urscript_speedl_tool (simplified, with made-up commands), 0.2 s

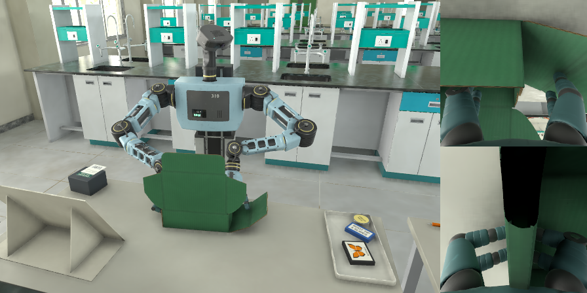R -212 771 1090, -3 100 0, 99 3 -14, 5, tips 19 -7 105, 19 14 108, -19 15 109, -19 -7 105. L 32 713 1069, -8 79 -61, 99 1 -12, 112, tips 19 71 129, 19 -66 131, -19 -66 132, -19 66 131. Base. Camera 771, 0 40 92, 100 1 0

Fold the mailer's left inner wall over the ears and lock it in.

right: speedl(in_tool([0.000, 0.006, -0.024, 0.00, 0.00, 0.00]), a=5)
right: rq_move(255)
right: set_thumb([0.000, 0.040, -0.039])
right: set_index([0.000, -0.061, -0.060])
right: set_middle([0.000, -0.056, -0.065])
right: set_ring([0.000, 0.062, -0.059])
left: speedl(in_tool([-0.150, 0.012, -0.133, -0.01, 0.67, 0.05]), a=5)
left: rq_move(0)
left: set_thumb([0.002, -0.021, 0.008])
left: set_index([0.000, 0.000, 0.000])
left: set_middle([0.000, 0.000, 0.000])
left: set_ring([0.000, 0.000, 0.000])
set_base([0.000, 0.000, 0.00])
